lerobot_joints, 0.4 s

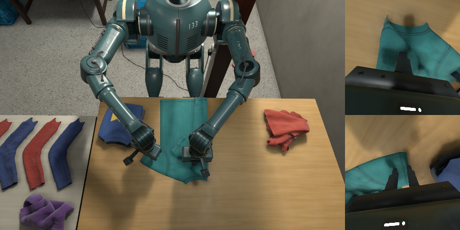R joints 99 17 -110 63 -74 79 -108, 582 -121 14, 1 0 -100, -50 -86 0, 24. L joints 98 7 -112 50 -74 75 -139, 619 70 17, 11 0 -99, -1 -100 0, 0. Torso joints 256. Base. Camera 804 -35 859, -43 2 -90, 1 100 2
{"right_j1.pos": 99.4, "right_j2.pos": 17.5, "right_j3.pos": -110.3, "right_j4.pos": 62.5, "right_j5.pos": -73.9, "right_j6.pos": 78.7, "right_j7.pos": -107.8, "right_grip.pos": 22, "left_j1.pos": 98.5, "left_j2.pos": 6.6, "left_j3.pos": -111.8, "left_j4.pos": 50.1, "left_j5.pos": -74.1, "left_j6.pos": 75.2, "left_j7.pos": -139.5, "left_grip.pos": 0, "t1.pos": 256.4, "forward.pos": 0.0, "left.pos": 0.0, "turn_left.pos": 0.0}

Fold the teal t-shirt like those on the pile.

{"right_j1.pos": 98.8, "right_j2.pos": 17.5, "right_j3.pos": -110.3, "right_j4.pos": 62.1, "right_j5.pos": -73.8, "right_j6.pos": 78.4, "right_j7.pos": -108.1, "right_grip.pos": 20, "left_j1.pos": 98.3, "left_j2.pos": 6.5, "left_j3.pos": -111.8, "left_j4.pos": 49.7, "left_j5.pos": -74.1, "left_j6.pos": 75.2, "left_j7.pos": -139.6, "left_grip.pos": 0, "t1.pos": 255.9, "forward.pos": 0.0, "left.pos": 0.0, "turn_left.pos": 0.0}
